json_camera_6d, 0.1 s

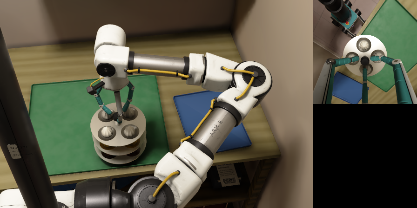R -122 30 1244, -1 65 76, -25 -74 63, 42, tips 0 -28 200, 23 13 199, -23 14 199. Base. Camera 1164, 1 -65 -76
{"arm": {"position": [-0.122, 0.030, 1.244], "rotation": [-0.967, 0.187, -0.172, -0.253, -0.736, 0.628], "gripper": 0.042, "thumb": [0.000, -0.028, 0.200], "index": [0.023, 0.013, 0.199], "middle": [-0.023, 0.014, 0.199]}, "base": [0.000, 0.000, 0.000]}

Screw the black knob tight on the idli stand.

{"arm": {"position": [-0.125, 0.007, 1.204], "rotation": [-0.967, 0.188, -0.171, -0.254, -0.735, 0.629], "gripper": 0.042, "thumb": [0.000, -0.028, 0.200], "index": [0.024, 0.013, 0.199], "middle": [-0.023, 0.014, 0.199]}, "base": [0.000, 0.000, 0.000]}
